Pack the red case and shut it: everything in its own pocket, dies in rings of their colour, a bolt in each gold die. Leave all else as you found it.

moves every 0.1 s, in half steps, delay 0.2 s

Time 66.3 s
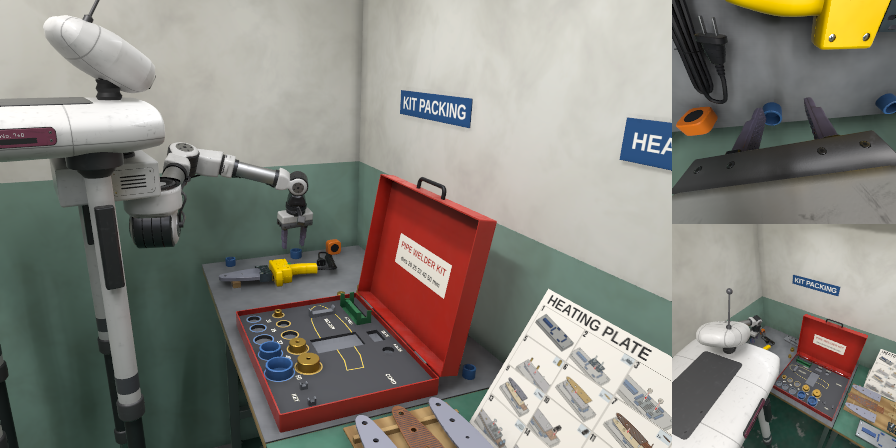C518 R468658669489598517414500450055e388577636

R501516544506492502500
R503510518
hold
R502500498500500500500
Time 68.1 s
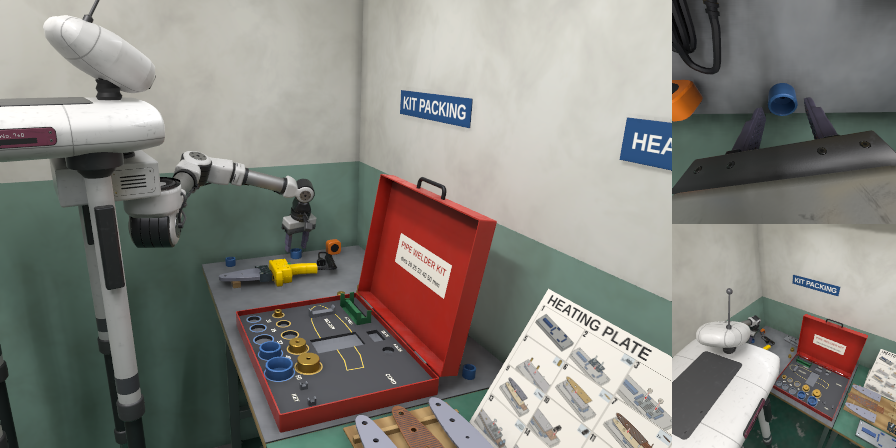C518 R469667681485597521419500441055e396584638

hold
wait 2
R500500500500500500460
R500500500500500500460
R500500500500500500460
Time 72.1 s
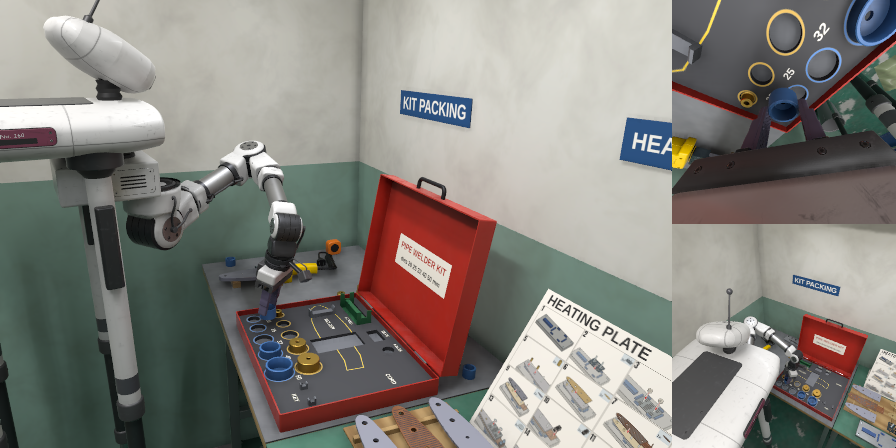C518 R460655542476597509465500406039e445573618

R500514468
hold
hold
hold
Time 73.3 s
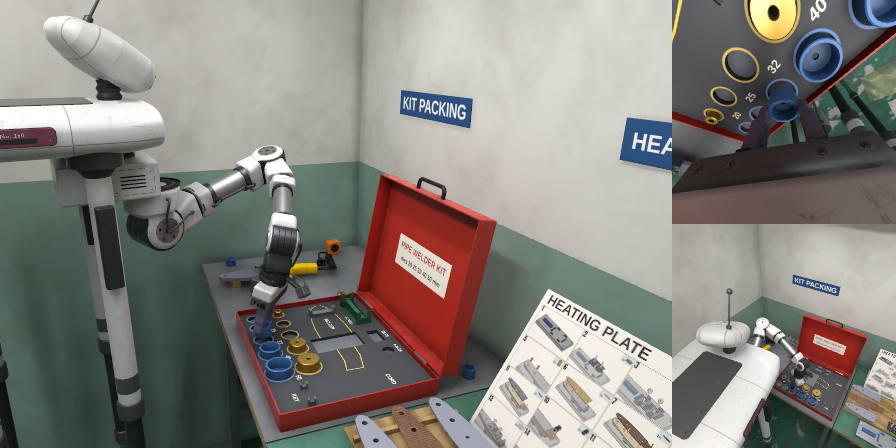C518 R459658528475597508471500404039e457574608

R502520500
R502520500
R500518500e504516504
R500512500
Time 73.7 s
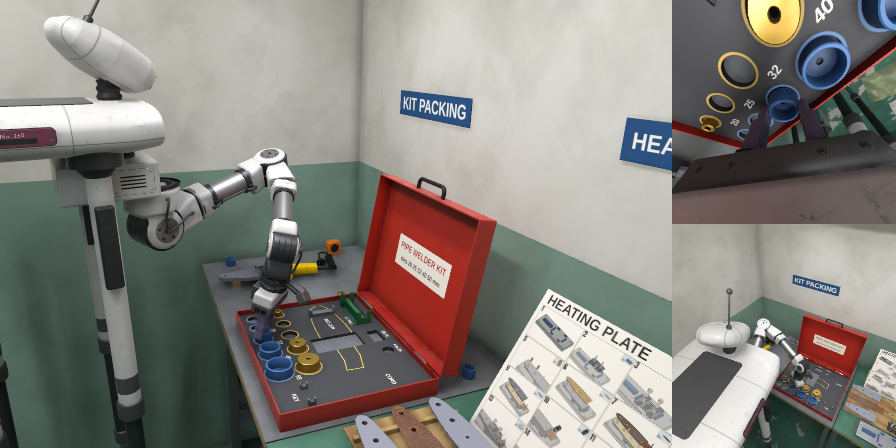C518 R459662528475597508471500404039e458576608

hold
hold
R498504500500500500525
hold
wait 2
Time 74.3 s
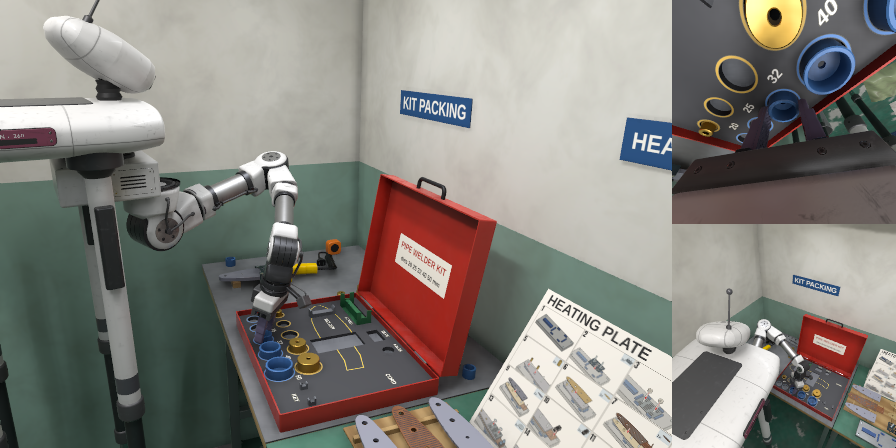C518 R459664528475597508471500404039e459579608

hold
hold
hold
hold
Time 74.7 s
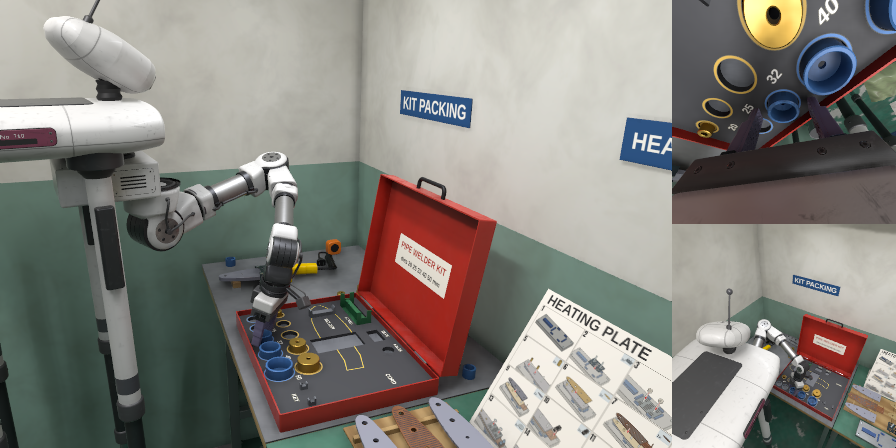C518 R459665528475597508471500404064e459579608

R502490500
R500472500
R503460510498496498500
R508458526498488496500
R513466549498478494500
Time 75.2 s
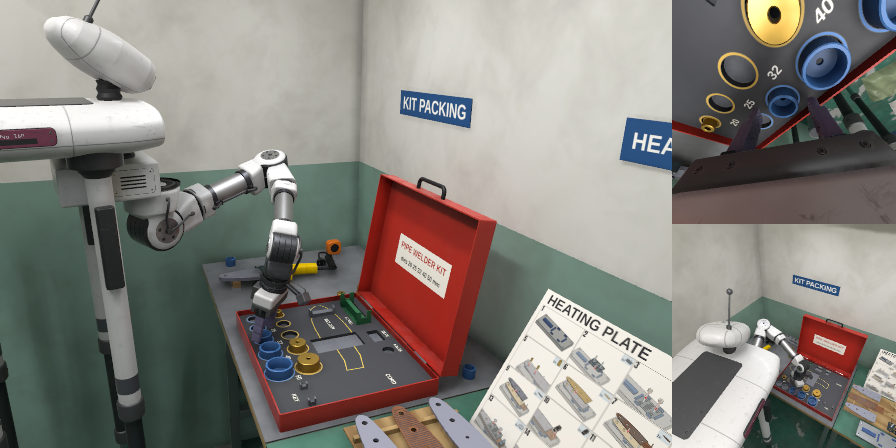C518 R459661528475597508471500404064e459577608

R518476571500470492500
R523488587499464490500
R526494593499462488500e398514566
R524498593501462488500e402538564
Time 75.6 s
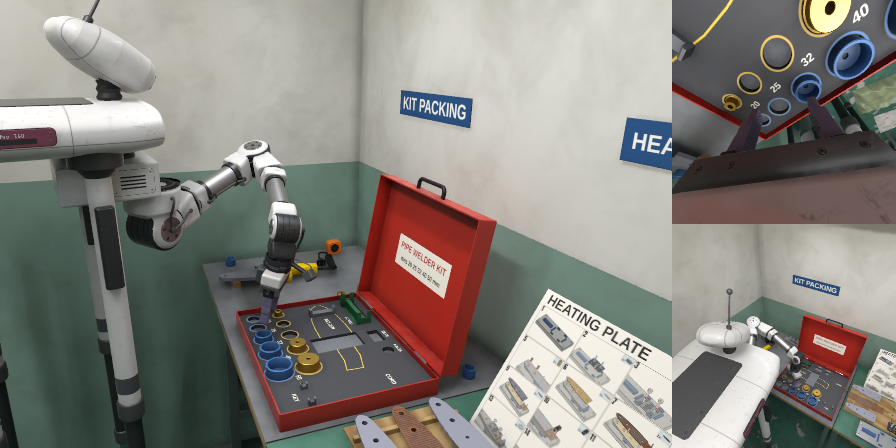C518 R462655539479598502488500401064e446572617

R526500593501464488500
R526500593503464490500
R526500593503462490500
R524500593503462490500
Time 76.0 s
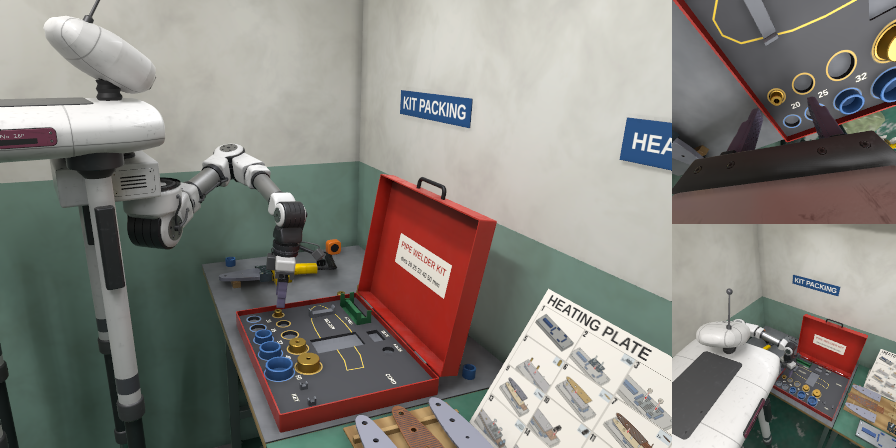C518 R468654558488599497515499401064e425577630

R524500595505462488500
R524498595505464490500
R526498595507464490500
R526498595507462490500
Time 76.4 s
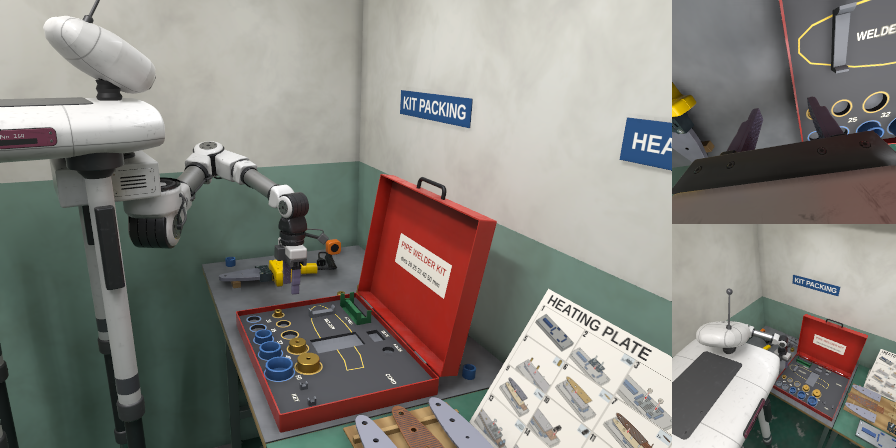C518 R473654577496600498542500409064e409576634

R524498595507462490500
R524498595507464492500
R524498597509464491500
R524498597509462491500
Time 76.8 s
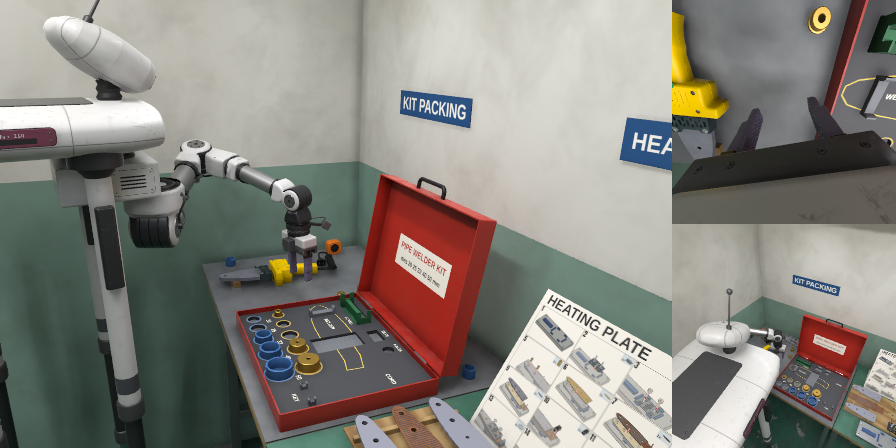C518 R479654597503600502564500424064e399575635

R524498597509462491500
R524498595510462493500
R522498595512462493500
R522498595512464495500
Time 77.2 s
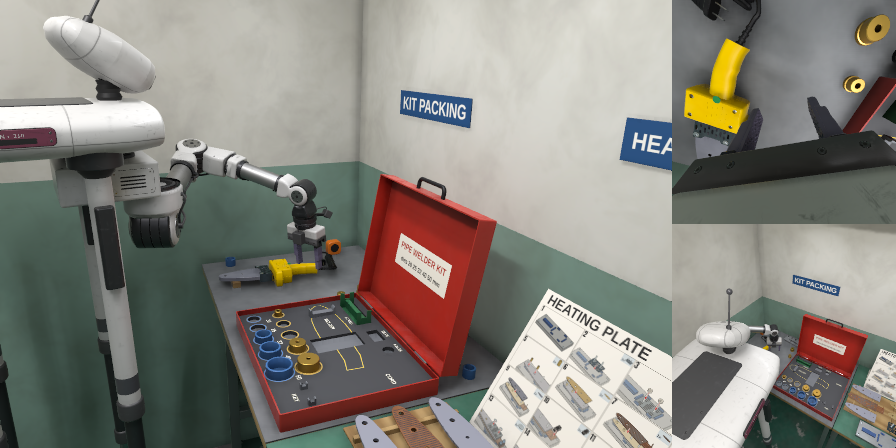C518 R484654617507599510583500444064e396574635

R522498595512464495500
R522496595512464495500
R520496597512462495500
R520496597512462497500
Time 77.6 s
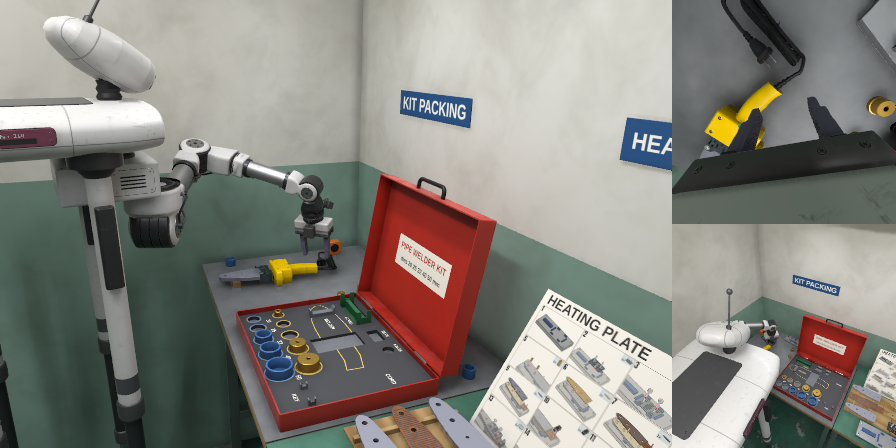C518 R489653636506598519595500468064e398574635

R520498595512462497500
R522498595512464499500
R520496595512464499500
R520496595512462499500
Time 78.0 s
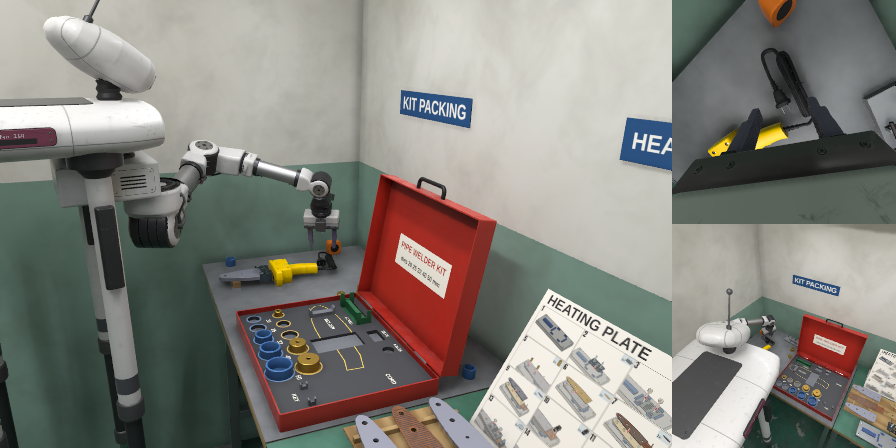C518 R494653656502596528600500495064e404575635

R518496595514462501500
R518496593512464503500
R518500589512464503500
R517504577510468501500
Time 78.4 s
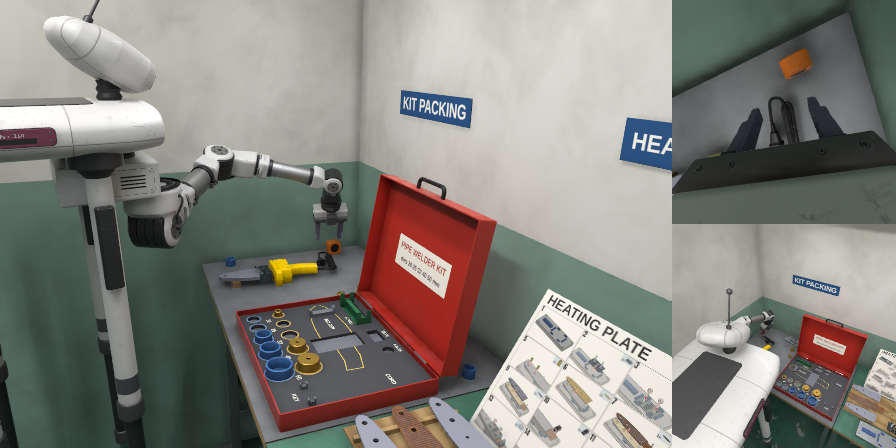C518 R498653676492593535598500521064e415579634

R514512557508478501500
R506512536506488502500
R503508514
hold
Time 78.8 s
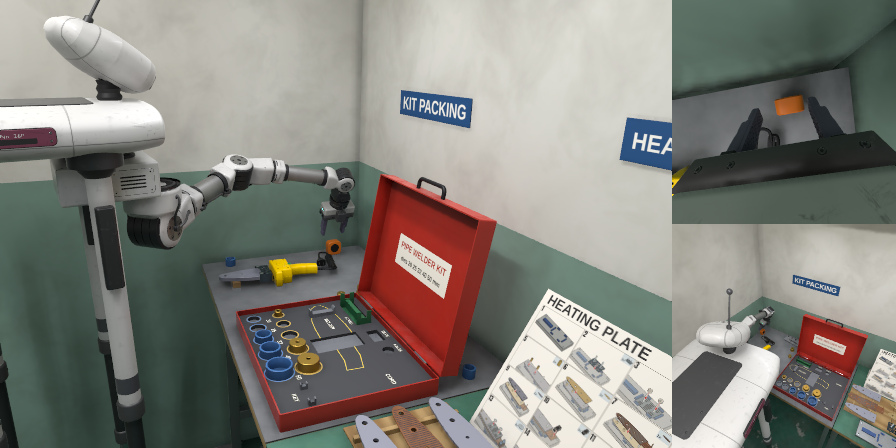C518 R501654691483591538591500541064e429585631

R502500498500500500500
hold
hold
hold
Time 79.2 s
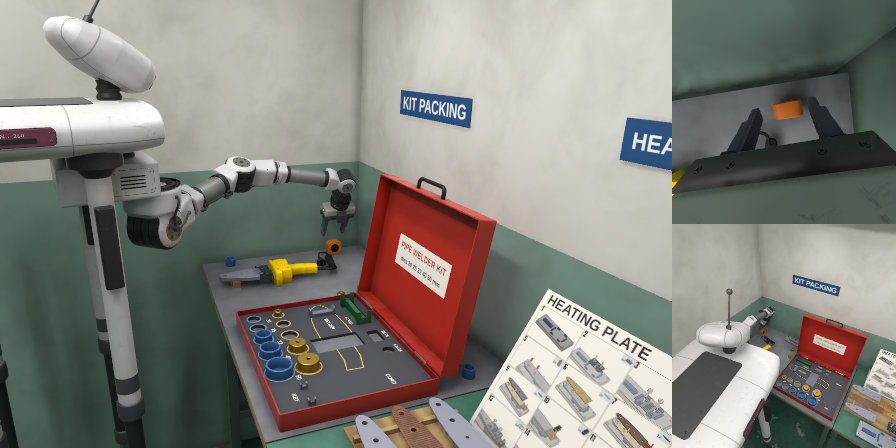C518 R501655691482591538591500542064e431587630

R502508502500504500500
R504516504500506500500
R502520502
R500522500
R500528500
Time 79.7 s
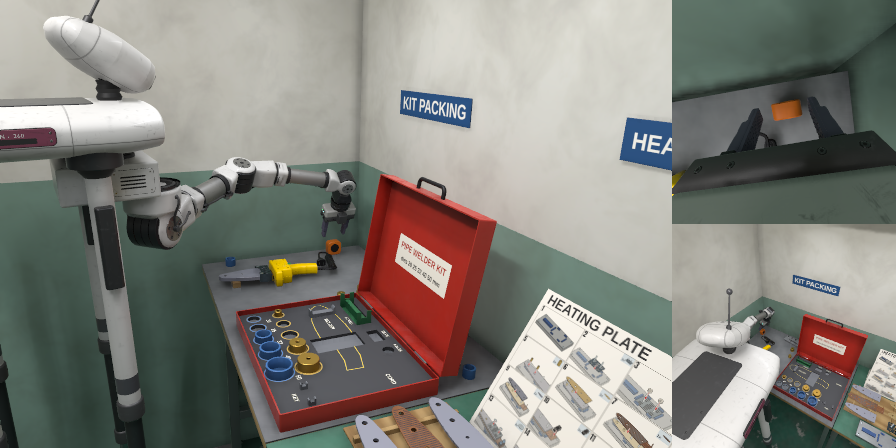C518 R502656692483591539592500540064e431588630

R500536502
R500540500
R500540500
R500524500
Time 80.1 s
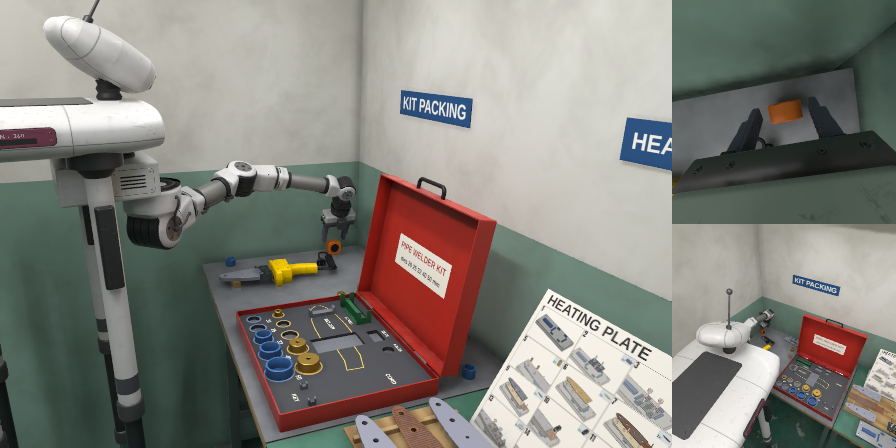C518 R502662692483591539592500539064e432591631

hold
hold
hold
R500500500500500500460
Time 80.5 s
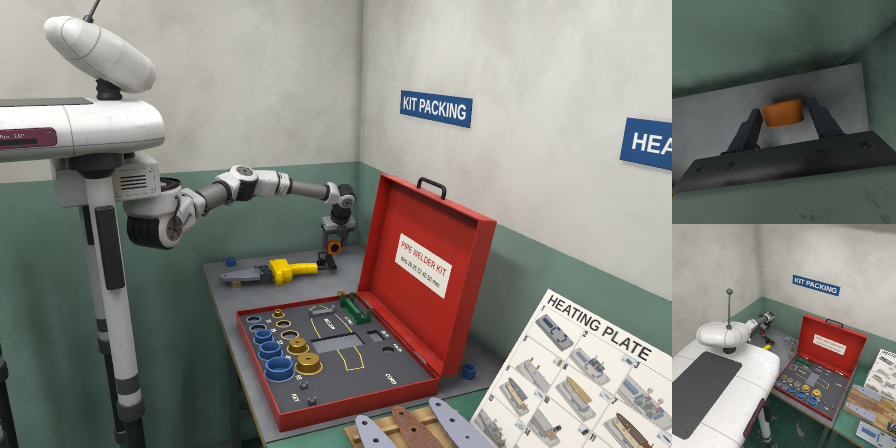C518 R502667692483591539592500539064e432593631

R500500500500500500460
R500500500500500500460
hold
R500500500500500500460
R500500500500500500490
R500500500500500500490
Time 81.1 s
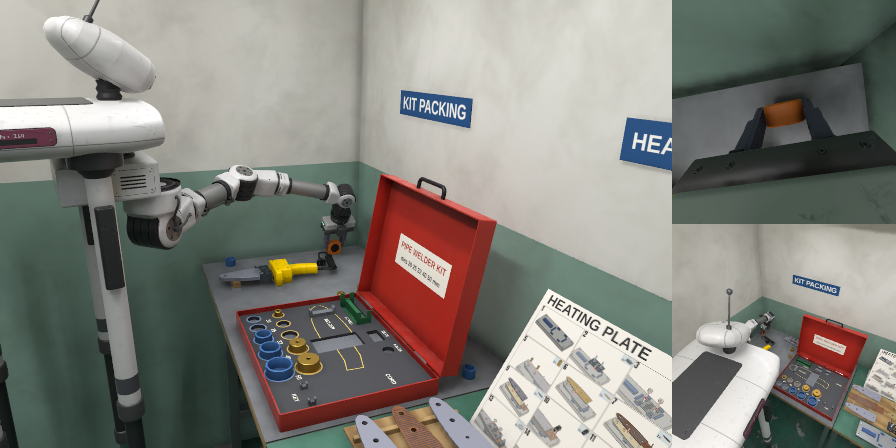C518 R502667692483591539592500539049e432593631

R500494500500500500490
R500482500
R500454494
R499432486500504500500
R500416464500514500500
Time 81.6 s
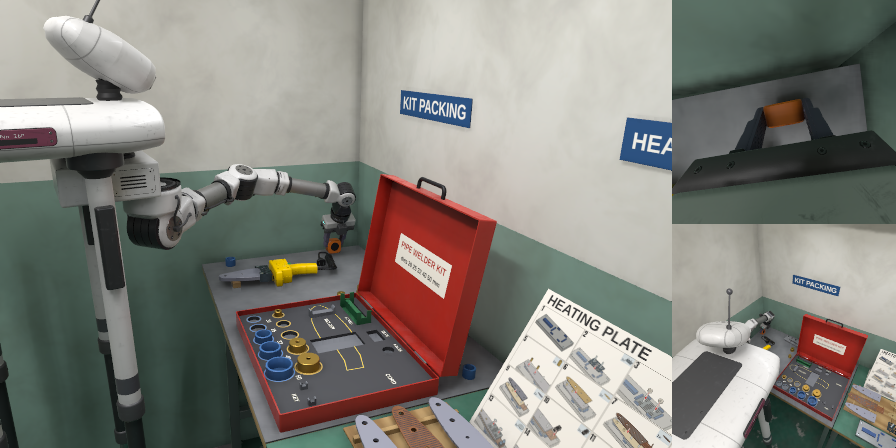C518 R502665692483591539592500539049e432593631

R498416442500524500500
R495428418500530500500
R494448402500532502500
R495468392498532502500e446458501
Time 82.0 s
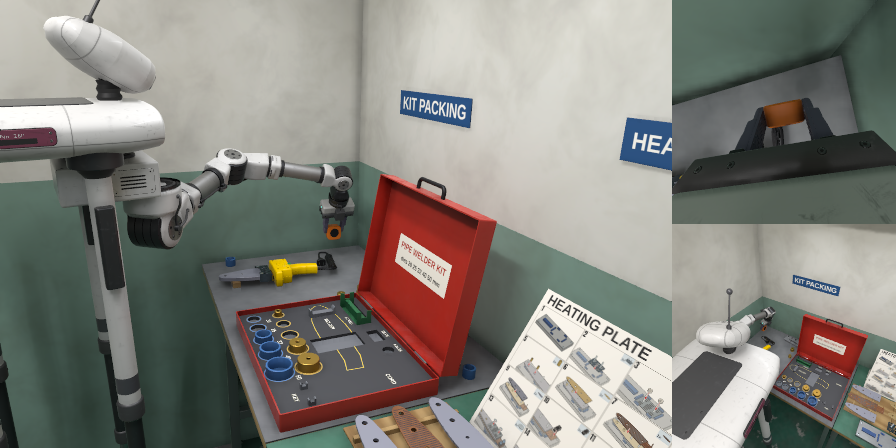C518 R502648683489591541596499528049e425581632

R495482386498532502500e450488507
R493492384498532500500e456494507
R495500384498532500500e464508508
R497502384498532500500e477518509
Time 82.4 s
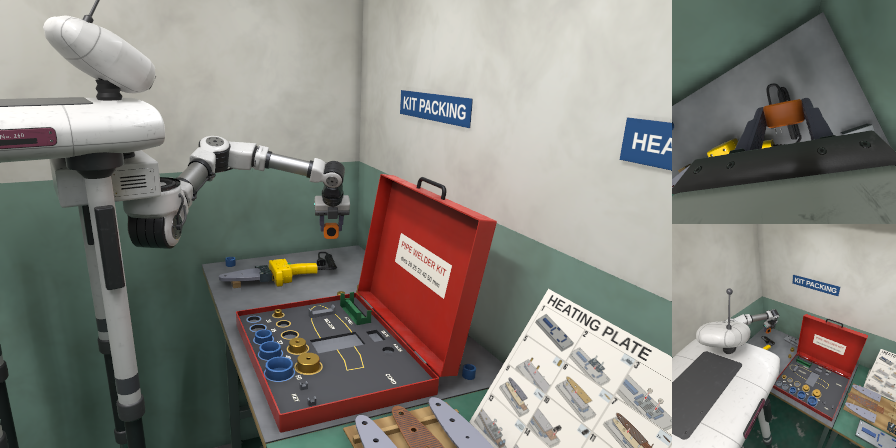C518 R500642661498590543600500505049e413572632

R499504384500532502500e488514507
R503504384500532502500
R509504381498532500500
R513506381498532500500
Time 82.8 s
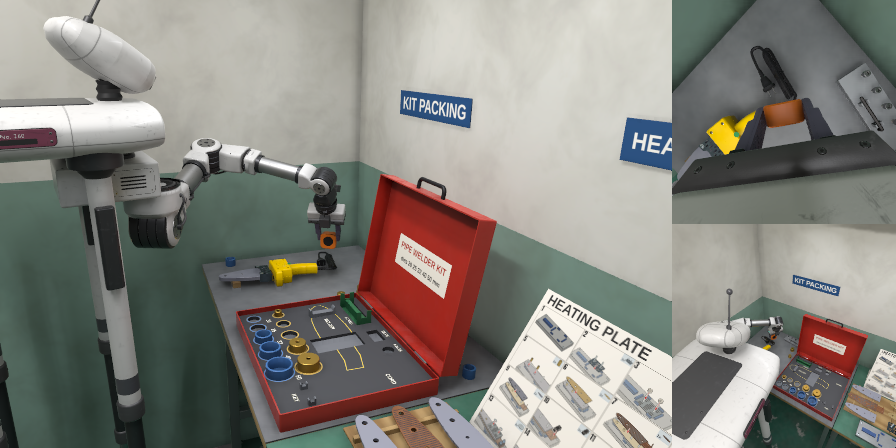C518 R499641637508590542598500482049e407574634

R515504383498532500500
R521504384500532500500
R525504384500532500500
R529504386500532500500
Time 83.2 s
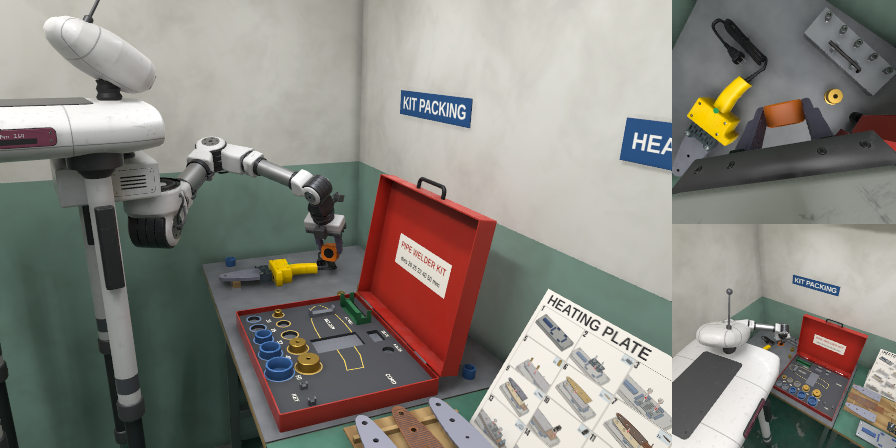C518 R501642613517591539592500460049e411572633

R533502386498532500500
R537502387498532500500
R541502389500532500500
R543504391500532500500
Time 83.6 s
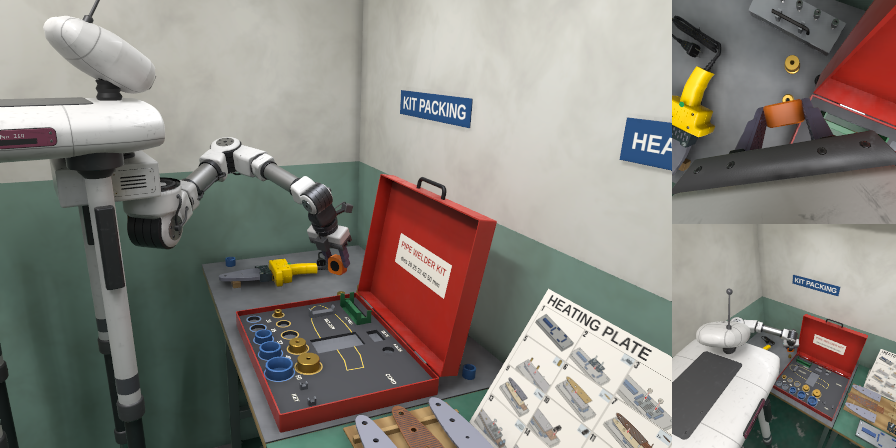C518 R506643589525591534580500440049e423572629

R547504391500530500500
R547504391500530500500
R547504391500532500500
R547510393498532500500
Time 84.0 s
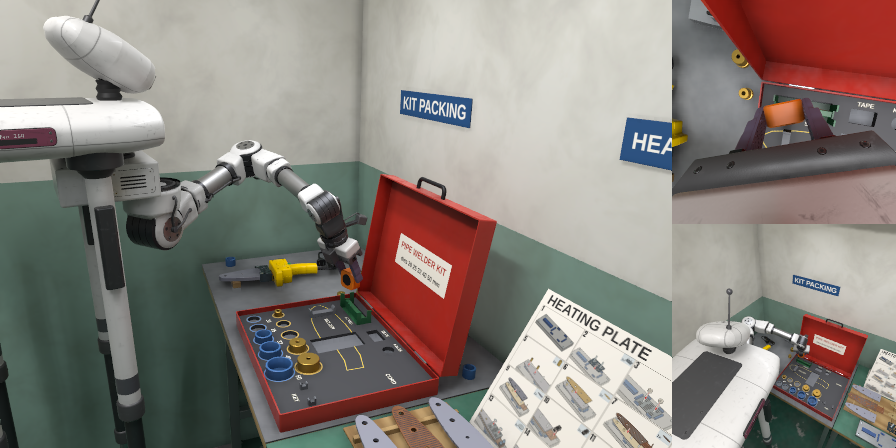C518 R515644566532591528565500424049e440573622

R546518395498532500500
R542532401500532498500
R537544414500528498500
R524550442500518498500
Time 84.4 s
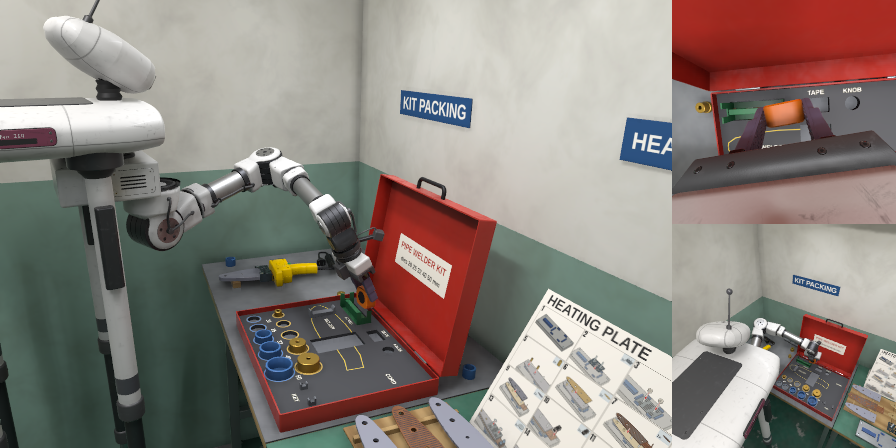C518 R525647544537591519546500411049e455576611

R514546471
R505530490500502500500
hold
hold
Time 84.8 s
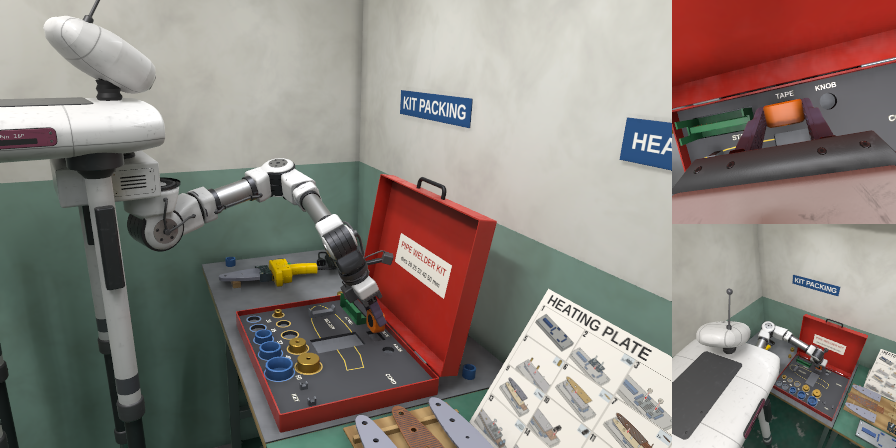C518 R529656533540590515536500407049e464582603

hold
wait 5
R500508502
R500516502
R500522500
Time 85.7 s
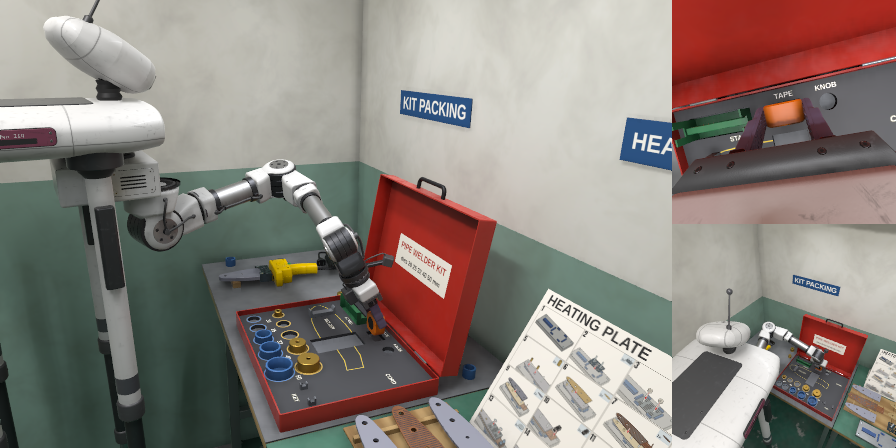C518 R529657533539591515536500407049e465583603

R500520500
R500518500
R500518500
hold
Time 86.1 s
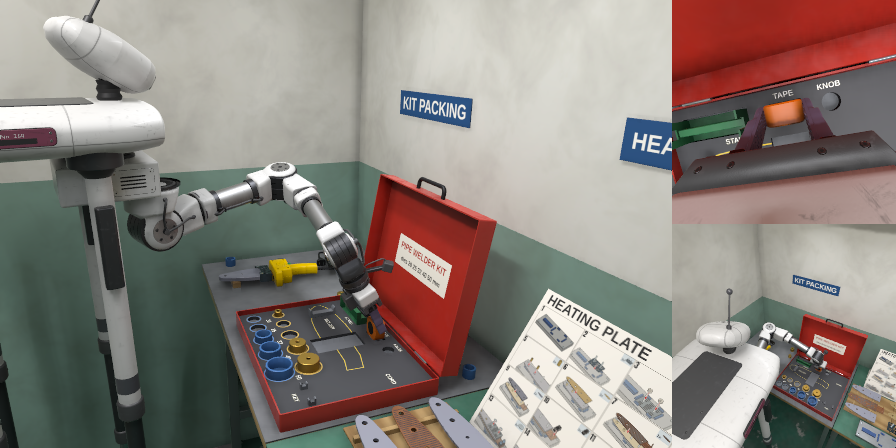C518 R529661534539591515536500407049e465585603

R500508500
hold
hold
R500488498
R500470498
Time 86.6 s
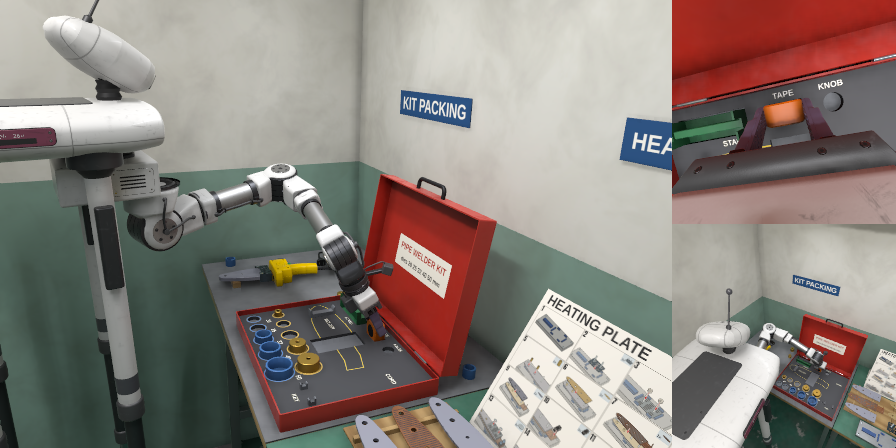C518 R529662534540591515536500407049e466586603

R500470500
hold
hold
hold
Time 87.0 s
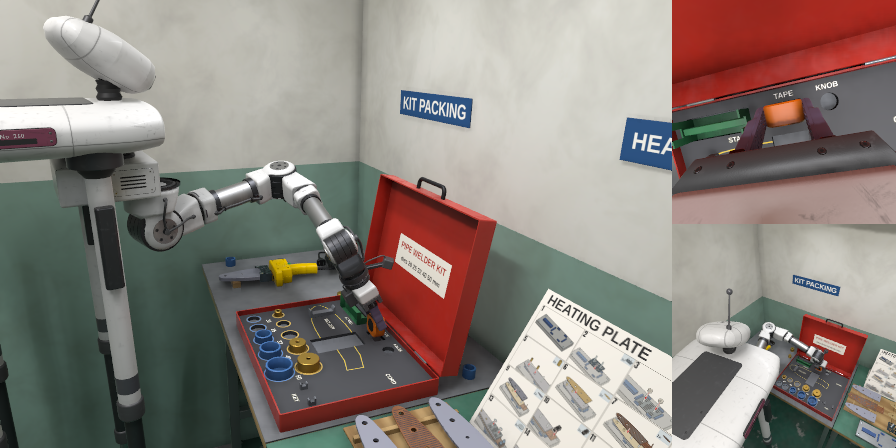C518 R529658534539591515536500407049e465584603

hold
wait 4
R500504498
R502508498498498500500
R502514498
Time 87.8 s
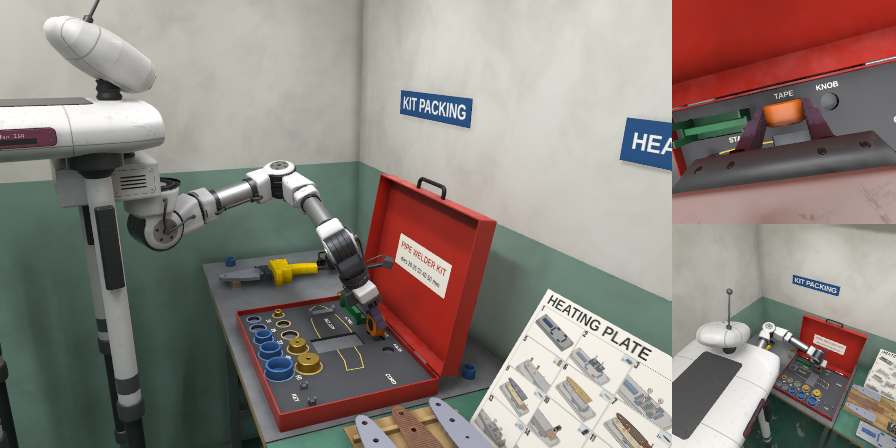C518 R529658534539591515536500407049e465584603

R500516500
R500518500
R500518500
R500512500
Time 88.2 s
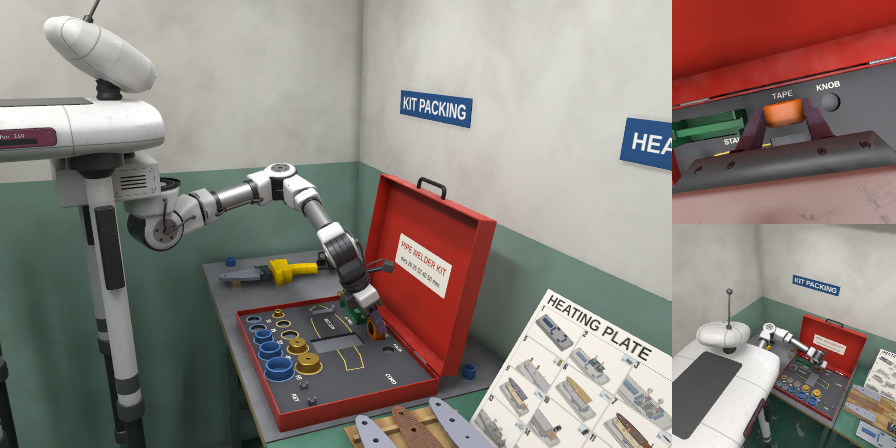C518 R529661533539591515537500407049e465586603

hold
hold
R500508500500500502510
R500508500500500502506
hold
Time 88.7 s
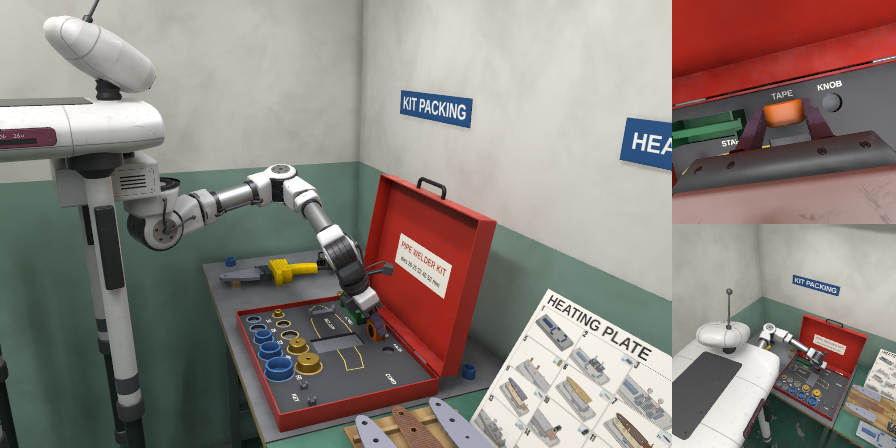C518 R529662533540591515537499407049e466587603

hold
R498478498
R498446498
R495432510502504498500
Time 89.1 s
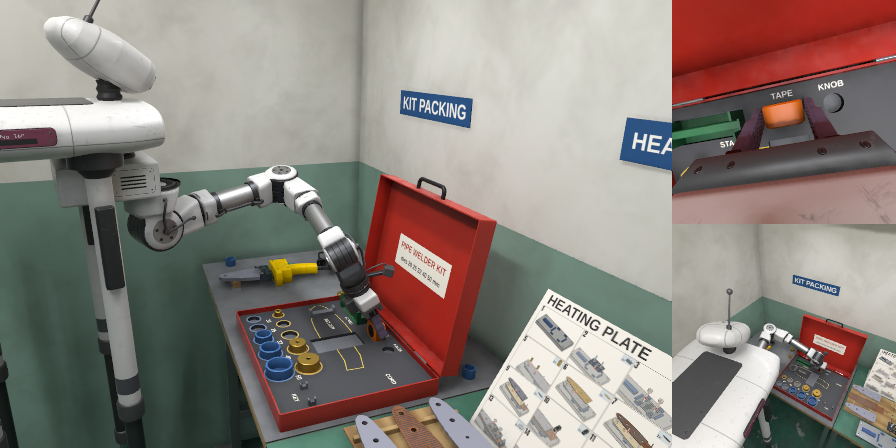C518 R529663533539591515537500407055e466587603

R488442533502512498500
R478464560500522498500
R469486584500532500500
R462502597502536498500
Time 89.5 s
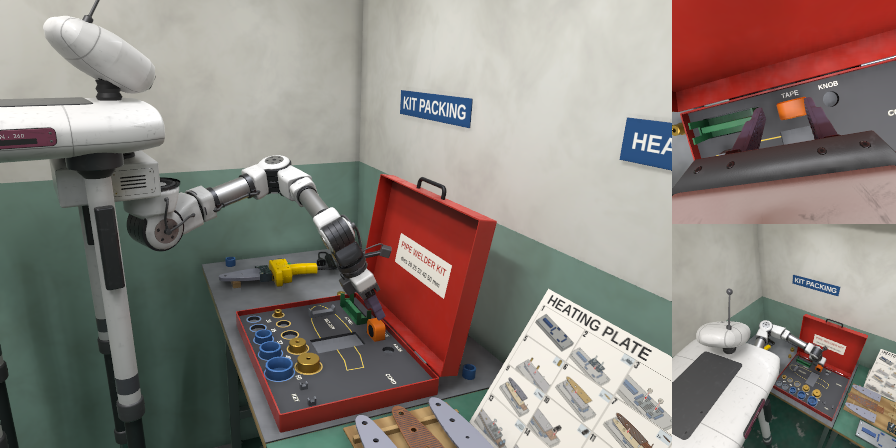C518 R528651537541590513531500405055e462581606

R460510603502538498500
R458512603502540498500
R458510603500540498500e372508564
R456510603500538498500
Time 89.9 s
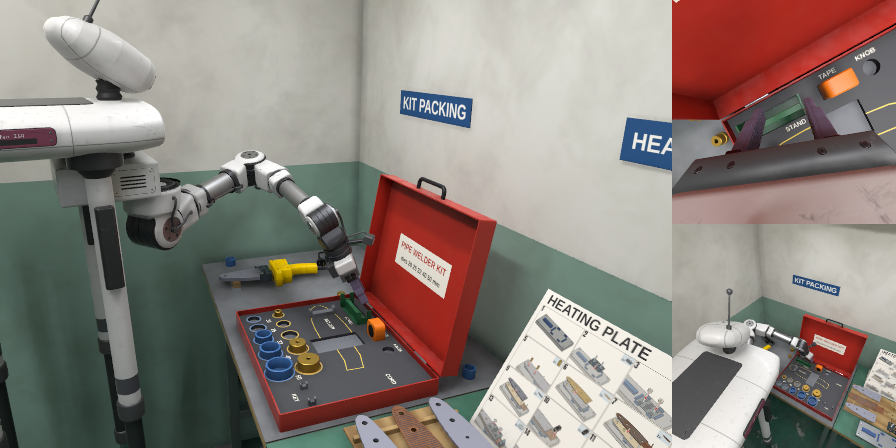C518 R520651557544590502505500400055e442580623

R458512603500538498500
R462514605500538498500
R469512606500540498500
R484512601500538496500
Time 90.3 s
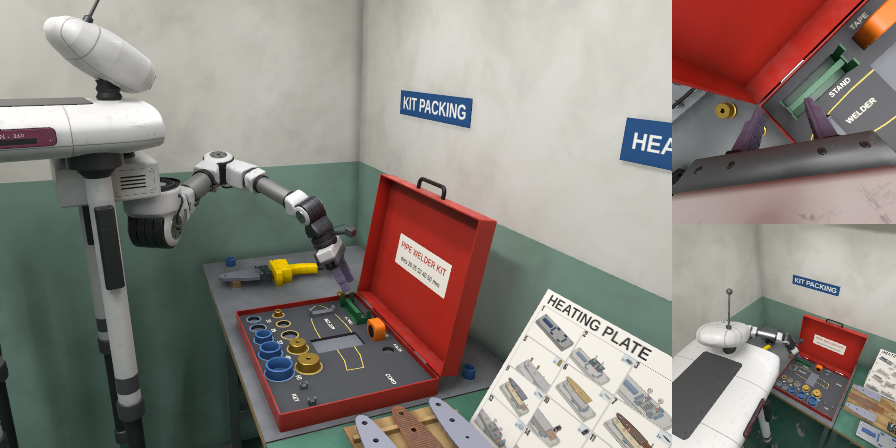C518 R512653578545589489478500403055e415583635

R507512588500534496500
R537512572500532498500
R563512554500532500500
R570514536500528498500
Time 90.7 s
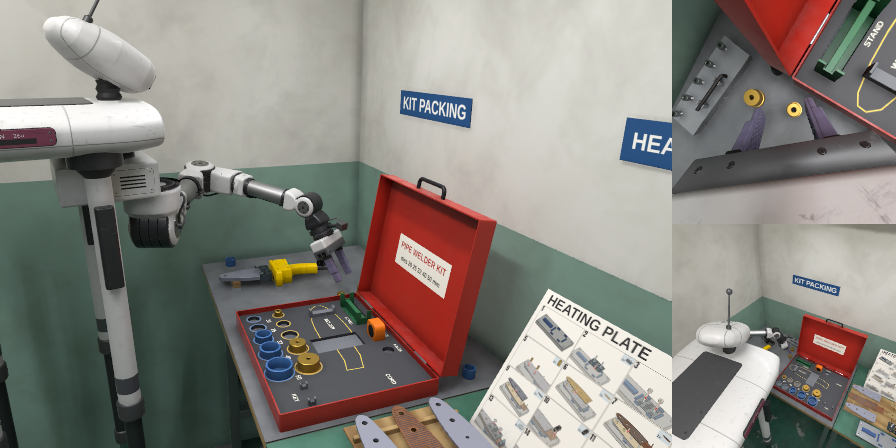C518 R511656598543587477454500411055e400591638

R557520520500522498500
R537518512502514498500
hold
hold
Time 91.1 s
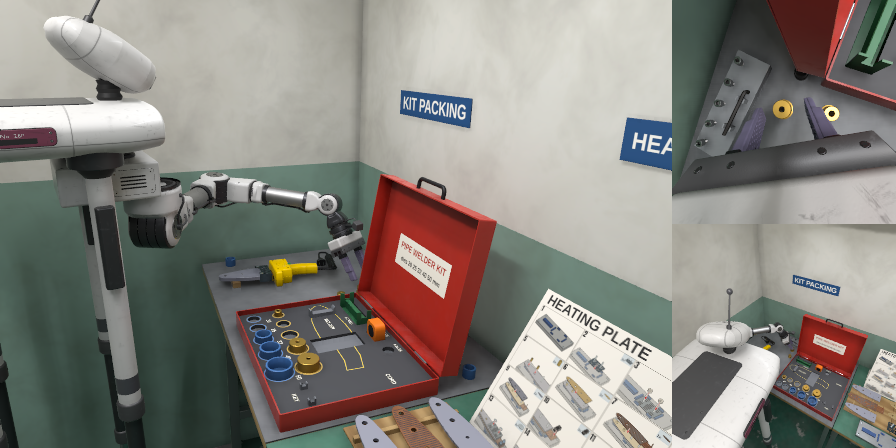C518 R524659605539586468438499422055e410599638

R500498500500500500500
hold
hold
R500500500
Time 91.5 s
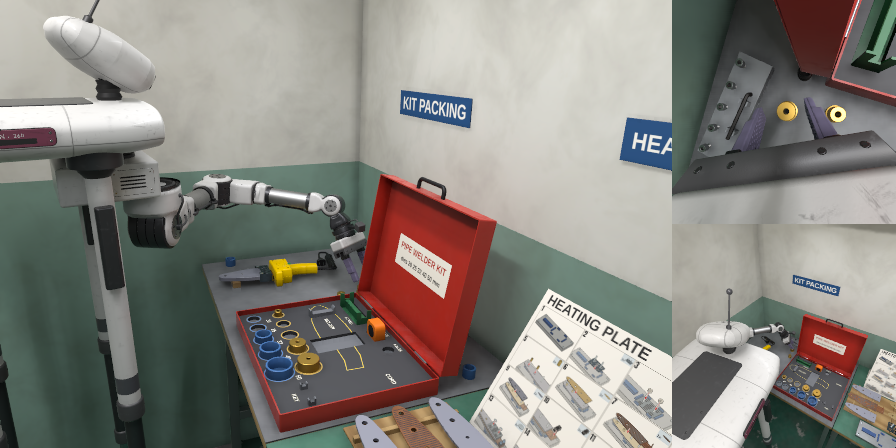C518 R525660605539587468437500422055e413600637

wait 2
R502510498500500500491
R502518496
R502522498
R500522500
R500530500
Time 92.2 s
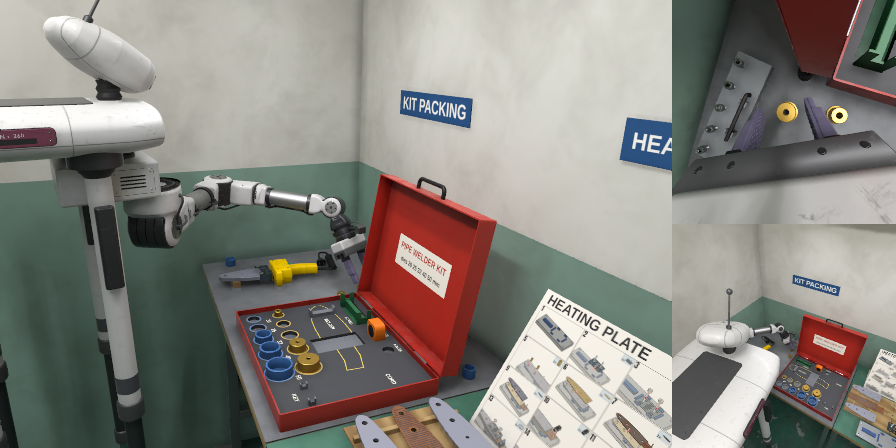C518 R525661605539587468437500422055e413601637

R500534500
R500522500
R500508500
hold
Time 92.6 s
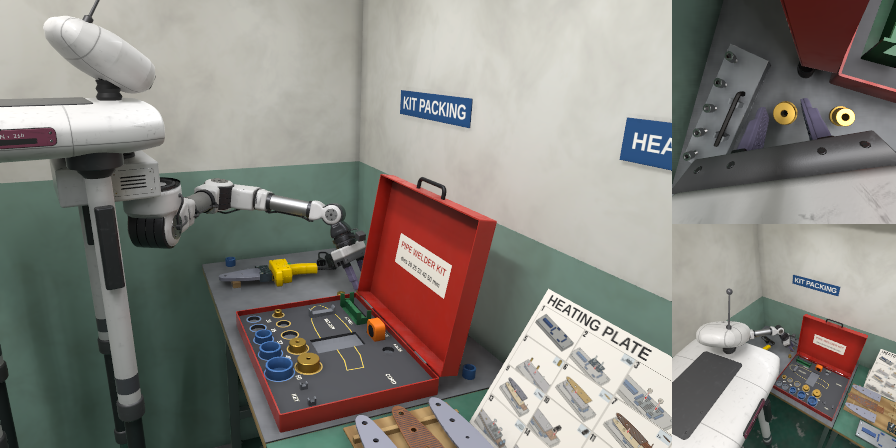C518 R525667605539587468437500423046e413604637

hold
R500500500500500500460
R500500500500500500460
R500500500500500500460
hold
R500500500500500500461
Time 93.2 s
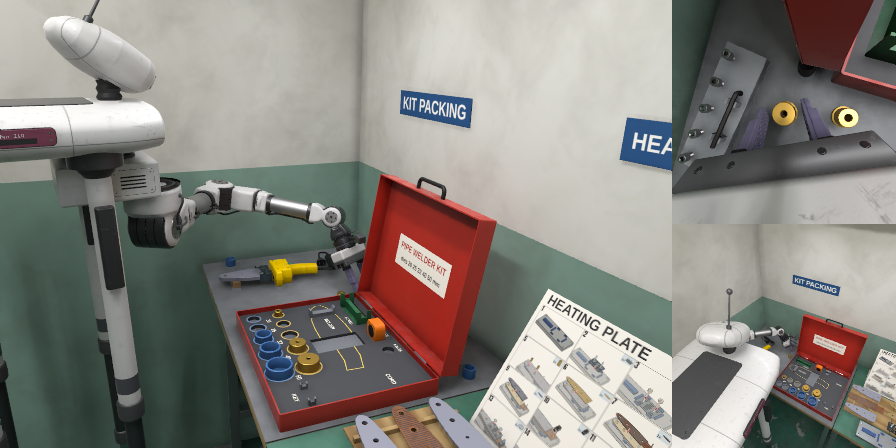C518 R525668605539586468437500422046e413605637

hold
R500498500
R500492500
R498482498
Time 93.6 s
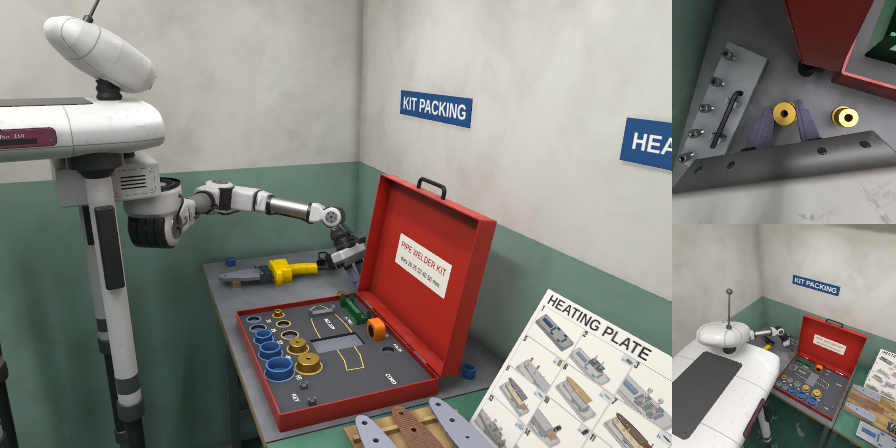C518 R525668605539586468437500422030e413605637

R490464493500504500500
R477448483500510500500
R454448465500518500500
R428460444500524500500
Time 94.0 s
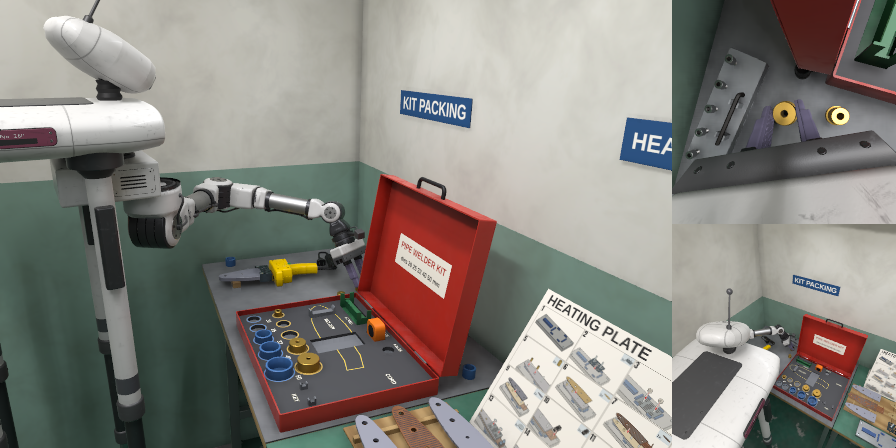C518 R524663604538586468435500424030e413603637

R417474429500528500500
R417484417500530502500
R424490407498530502500
R430490400498530502500
